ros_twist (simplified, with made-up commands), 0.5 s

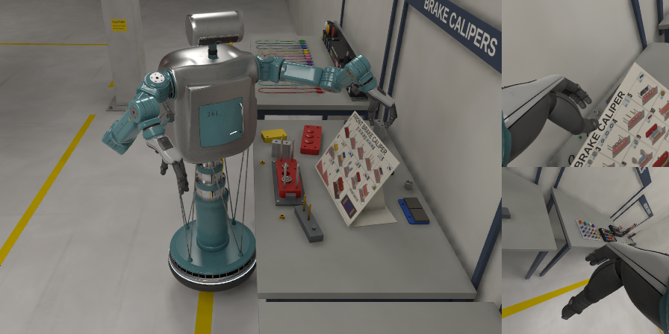R 584 -386 318, 0 0 -100, 98 18 0, 96, tips 15 -12 123, 21 106 124, 4 106 125. L 616 399 330, 0 0 -100, -66 -75 0, 34, tips 15 -22 124, 24 -71 126, 6 -71 125. Base. Camera 1676 -768 1074, -73 43 -53, 50 86 1

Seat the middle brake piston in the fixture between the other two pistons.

right_twist: {linear: {x: 0.000, y: 0.000, z: 0.000}, angular: {x: 0.00, y: 0.00, z: 0.00}}
right_gripper: {position: 0.096}
right_thumb: {thumb_x: 0.000, thumb_y: 0.000, thumb_z: 0.000}
right_index: {index_x: 0.000, index_y: 0.000, index_z: 0.000}
right_middle: {middle_x: 0.000, middle_y: 0.000, middle_z: 0.000}
left_twist: {linear: {x: 0.088, y: 0.063, z: 0.001}, angular: {x: 0.00, y: 0.00, z: 0.31}}
left_gripper: {position: 0.034}
left_thumb: {thumb_x: 0.000, thumb_y: 0.000, thumb_z: 0.000}
left_index: {index_x: 0.000, index_y: 0.000, index_z: 0.000}
left_middle: {middle_x: 0.000, middle_y: 0.000, middle_z: 0.000}
cmd_vel: {linear: {x: 0.000, y: 0.000}, angular: {z: 0.000}}
